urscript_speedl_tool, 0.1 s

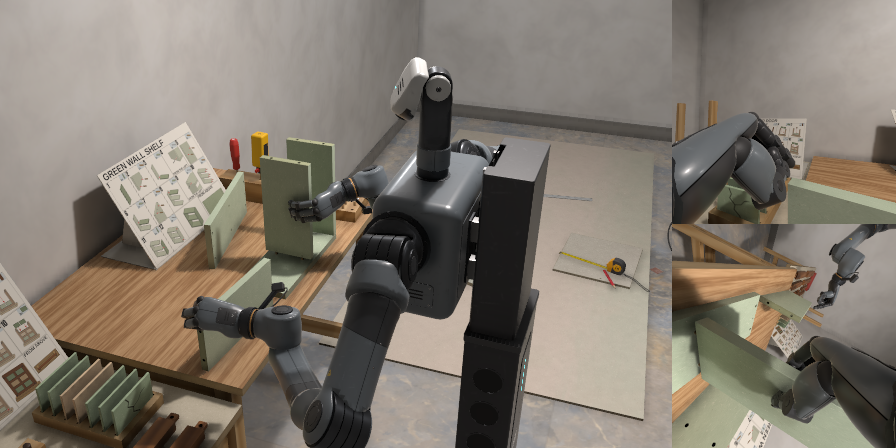R -118 921 1743, -90 25 35, -34 8 -94, 12, tips 17 30 123, 25 59 124, 6 58 124, -13 57 120. L -316 931 1290, -61 55 57, 77 57 28, 0, tips 23 -44 81, 23 -47 124, 6 -44 75, -13 -40 67. Base. Camera 1092, -1 48 88, 100 1 0

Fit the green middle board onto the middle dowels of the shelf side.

speedl(in_tool([0.000, 0.000, 0.000, 0.00, 0.00, 0.00]), a=5) # right
rq_move(222) # right
set_thumb([0.000, 0.000, 0.000]) # right
set_index([0.000, 0.000, 0.000]) # right
set_middle([0.000, 0.000, 0.000]) # right
set_ring([0.000, 0.000, 0.000]) # right
speedl(in_tool([0.235, -0.021, -0.034, -0.02, 0.02, 0.08]), a=5) # left
rq_move(255) # left
set_thumb([0.000, 0.000, 0.000]) # left
set_index([0.000, 0.000, 0.000]) # left
set_middle([0.000, 0.000, 0.000]) # left
set_ring([0.000, 0.000, 0.000]) # left
set_base([0.000, 0.000, 0.00])
